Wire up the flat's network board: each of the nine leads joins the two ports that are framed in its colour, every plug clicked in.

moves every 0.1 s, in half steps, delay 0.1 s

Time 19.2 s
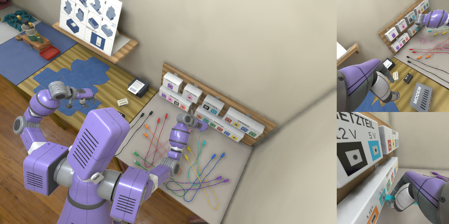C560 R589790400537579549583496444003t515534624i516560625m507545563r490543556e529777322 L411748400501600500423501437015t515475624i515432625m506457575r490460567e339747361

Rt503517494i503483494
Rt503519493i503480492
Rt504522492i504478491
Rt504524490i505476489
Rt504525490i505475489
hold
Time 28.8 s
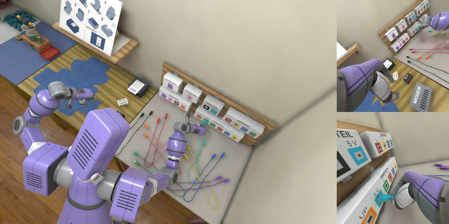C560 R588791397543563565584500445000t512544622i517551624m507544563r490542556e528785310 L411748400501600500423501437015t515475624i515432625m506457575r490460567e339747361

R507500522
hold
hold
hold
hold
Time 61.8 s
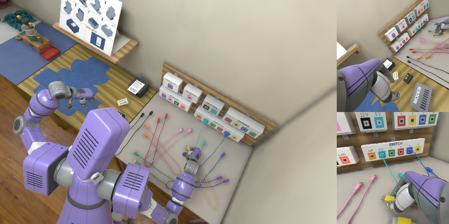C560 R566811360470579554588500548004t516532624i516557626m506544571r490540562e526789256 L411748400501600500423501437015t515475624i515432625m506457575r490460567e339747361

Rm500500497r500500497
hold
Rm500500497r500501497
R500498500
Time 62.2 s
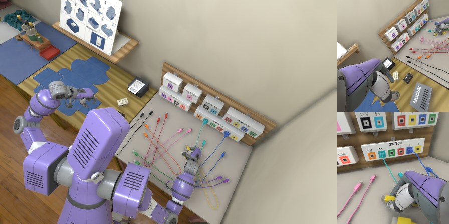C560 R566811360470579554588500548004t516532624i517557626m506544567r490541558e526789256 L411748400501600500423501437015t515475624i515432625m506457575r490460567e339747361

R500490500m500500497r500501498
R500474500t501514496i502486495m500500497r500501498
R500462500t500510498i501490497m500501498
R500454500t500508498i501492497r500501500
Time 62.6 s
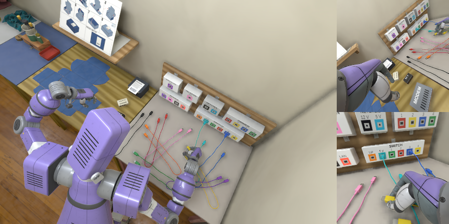C560 R566807360470579554588500548004t516532624i517557626m506544564r490542556e527789256 L411748400501600500423500437015t515475624i515432625m506457575r490460567e339747361

R500454500
R500470500i501491497m500500501
R500486500r500500501
hold
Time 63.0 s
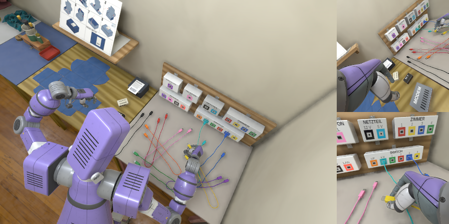C560 R566800360470579554588500548005t515531625i516558626m507545564r490543557e530787257 L411748400501600500423501437015t515475624i515432625m506457575r490460567e339746361

hold
R516484501500506500500t501510497i502489496
R531470502499514498500t501513496i502486495
R542472503497518500500t501514496m500500499r500500499
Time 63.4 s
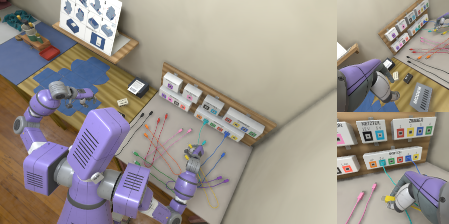C560 R569797360473579555590500544005t515532624i516558626m507545564r490543557e531786258 L411748400501600500423501437015t515475624i515432625m506457575r490460567e339746361

R547482502497520500500
R547488502497522500500
R547488502499522498500
R547490502499522498500
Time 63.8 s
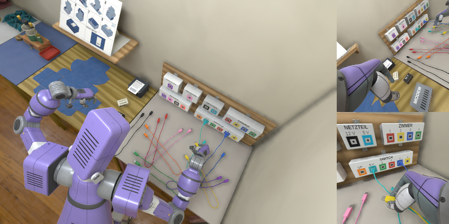C560 R579793361481580557595501530004t515532624i516558626m507545563r490543556e534785263 L411748400501600500423501437015t515475624i515432625m506457575r490460567e339746361

R546492501500522500500e513494518
R544494499500522500500
R543494500500520500500
R543494500500520500500
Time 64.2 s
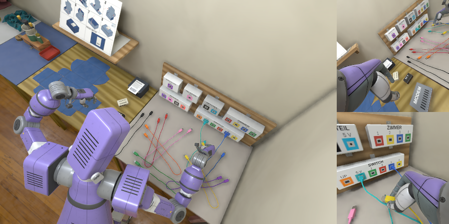C560 R589792361490580559599501516004t515532624i516558626m507545563r490543556e537784267 L411748400501600500423501437015t515475624i515432625m506457575r490460567e339747361

R542494499498520501500
R540494497500522500500
R542494499500522500500
R540498497500522500500
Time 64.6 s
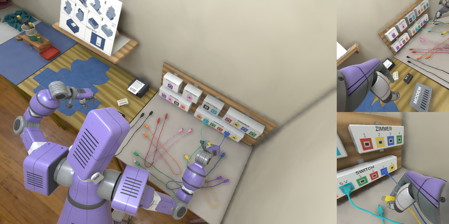C560 R596791361498580560600501503004t515532624i516558626m507545563r490543556e538784271 L411748400501600500423501437015t515475624i515432625m506457575r490460567e339747361

R539496498500520500500
R539498498500520500500
R539496498501520502500
R539496498501522502500
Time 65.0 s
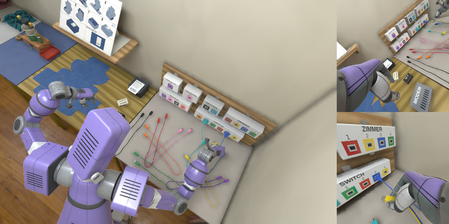C560 R606790361507580560599502486004t515532624i516558626m507545563r490543556e540782277 L411748400501600500423501437015t515475624i515432625m506457575r490460567e339747361

R536496498500522500500
R536498498500522500500
R536498498500520500500
R536498501500520500500
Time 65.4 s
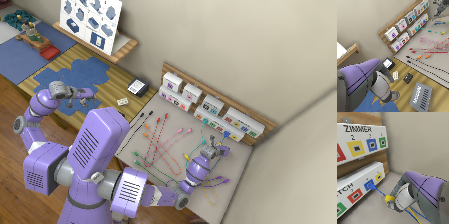C560 R614790360515580558596503471004t515532624i516558626m507545563r490543556e541781283 L411748400501600500423501437015t515475624i515432625m506457575r490460567e339747361

R536498501500520500500
R537498502500522500500
R538498504500522500500
R547500510500526500500
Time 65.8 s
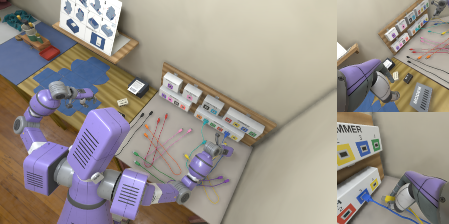C560 R622789361524580555590503457004t515532624i516558626m507545563r490543556e543778290 L411748400501600500423501437015t515475624i515432625m506457575r490460567e339747361

R554502519500528500500
R550504527500524500500t501515496i503485495
R537506530500514500500t501518494i503482493
R520504520t501520493i504479491
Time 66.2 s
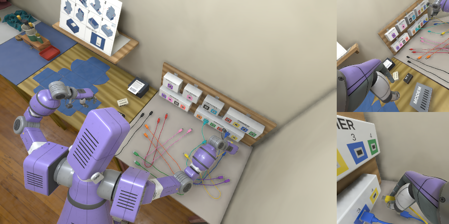C560 R632790365532580551582504443004t515532624i516557626m507545563r490543556e545772303 L411748400501600500423500437015t515475624i515432625m506457575r490460567e339747361

R506502508t501518494i503481492r500501499
Rt501513496i503486495
hold
hold
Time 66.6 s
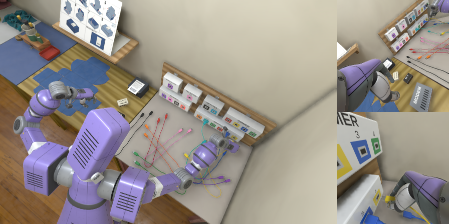C560 R633790366532580551582503443004t514532624i517557626m507545563r490544555e545771304 L411748400501600500423501437015t515475624i515432625m506457575r490460567e339747361

R505498506497502500500
R508498514
R509498516498500501500
R506500511
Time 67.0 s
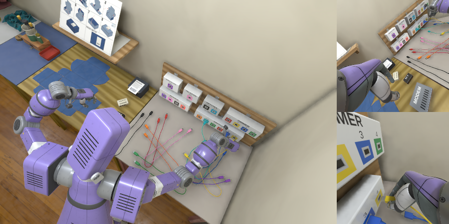C560 R634790368532581550582503442004t514532624i517557626m507545563r490544555e545769307 L411748400501600500423500437015t515475624i515432625m506457575r490460567e339747361

R505498506
R504500505
R505500506
R505500506
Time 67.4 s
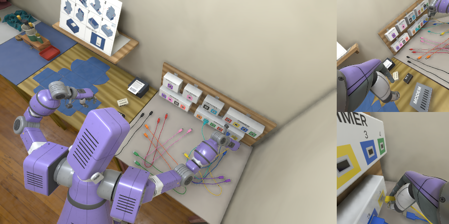C560 R635790369532581550582503442004t513532624i517557626m507545563r490544555e546767308 L411748400501600500423501437015t515475624i515432625m506457575r490460567e339747361

Rt504515496i501485494
Rt506517495i502482493
Rt507520494i503480492
R501502504t507522492i504477490
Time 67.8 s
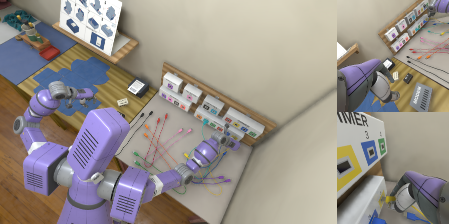C560 R636790369532581549582503442003t513533624i519557626m507545563r490544555e546767309 L411748400501600500423501437015t515475624i515432625m506457575r490460567e339747361

Rt507524491i502474488
Rt508526490i501472486
Rt509527489i505473487
hold
